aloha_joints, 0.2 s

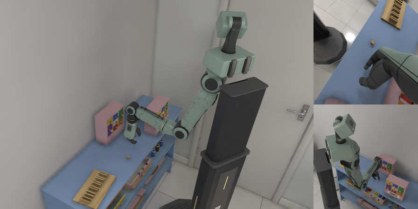R joints -36 12 91 3 -104 -80, 441 238 63, 24 -51 -83, -39 73 -56, 18, tips 20 30 148, 20 82 150, 8 52 89, -13 49 79. Torso joints 756. Base. Camera -850 931 1375, 69 -44 -57, -49 -87 8
[-0.637, 0.205, 1.597, 0.051, -1.816, -1.396, 0.16, 0.020, 0.030, 0.148, 0.020, 0.082, 0.150, 0.008, 0.052, 0.089, -0.013, 0.049, 0.079, 0.756, 0.000, 0.000, 0.000]

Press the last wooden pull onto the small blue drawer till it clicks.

[-0.615, 0.195, 1.608, 0.174, -1.799, -1.277, 0.16, 0.020, 0.031, 0.148, 0.020, 0.082, 0.150, 0.008, 0.051, 0.089, -0.013, 0.049, 0.080, 0.756, 0.000, 0.000, 0.000]
